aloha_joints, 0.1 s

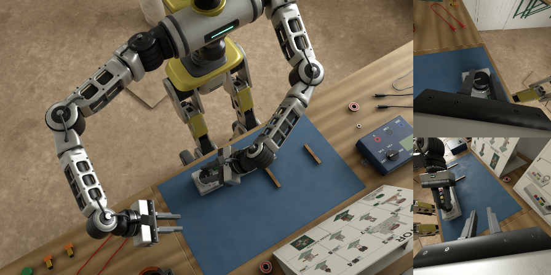R joints 98 75 -108 73 -34 70 -86, 485 -387 1011, 26 72 -64, 94 -34 0, 22. L joints 69 -8 -86 58 -62 58 -70, 371 -238 925, -40 -69 -60, -87 50 0, 31. Torso joints 432. Base. Camera 767 -363 1958, -43 17 -89, 51 86 -9
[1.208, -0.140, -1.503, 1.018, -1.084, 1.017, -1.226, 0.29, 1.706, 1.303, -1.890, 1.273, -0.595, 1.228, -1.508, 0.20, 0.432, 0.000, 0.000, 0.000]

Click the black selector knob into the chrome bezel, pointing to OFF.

[1.197, -0.150, -1.503, 0.994, -1.083, 1.024, -1.250, 0.00, 1.706, 1.303, -1.890, 1.272, -0.594, 1.228, -1.508, 0.20, 0.432, 0.000, 0.000, 0.000]
